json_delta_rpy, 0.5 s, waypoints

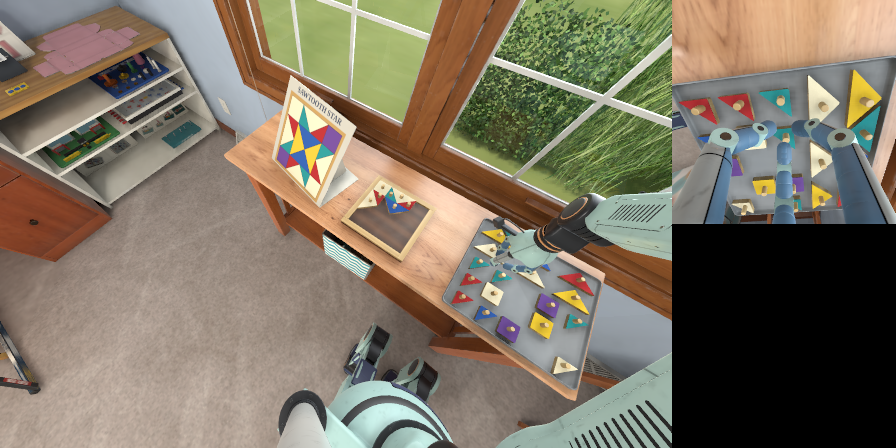R 459 -11 80, -1 1 -100, 80 -61 -1, 22, tips 0 -19 147, 16 9 146, -16 10 147. Base. Camera 32 247 689, 35 27 -90, 60 -80 0

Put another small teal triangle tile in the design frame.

{"arm": {"position": {"x": -2.6, "y": -196.4, "z": -1.5}, "rotation": {"roll": -0.7, "pitch": 0.1, "yaw": -0.5}, "thumb": {"thumb_x": 0.0, "thumb_y": 0.0, "thumb_z": 0.1}, "index": {"index_x": -0.2, "index_y": 0.0, "index_z": 0.1}, "middle": {"middle_x": -0.4, "middle_y": 0.1, "middle_z": 0.1}}}
